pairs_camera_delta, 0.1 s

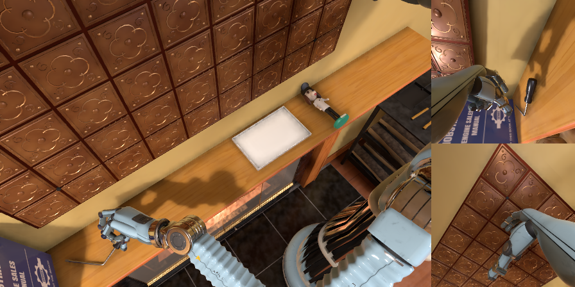R 245 -301 551, -93 35 -13, -37 -78 51, 108, tips 16 23 126, 25 155 127, 7 155 127, -11 156 122, -28 156 103. L -259 249 819, -44 79 42, 77 58 -28, 41, tips 16 -60 127, 25 -118 127, 7 -118 127, -9 -63 72, -20 -60 63. Camera 902, -7 -49 -87

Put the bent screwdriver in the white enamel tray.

R: position x=+0 y=+0 z=+0 | L: position x=-1 y=+4 z=+14 rotation rx=+0.1 ry=+0.0 rz=+0.0 grip=+1 thumb thumb_x=+0 thumb_y=+0 thumb_z=-1 index index_x=+0 index_y=+1 index_z=+0 middle middle_x=+0 middle_y=+1 middle_z=-1 ring ring_x=+0 ring_y=-1 ring_z=+1 little little_x=+1 little_y=+0 little_z=+0
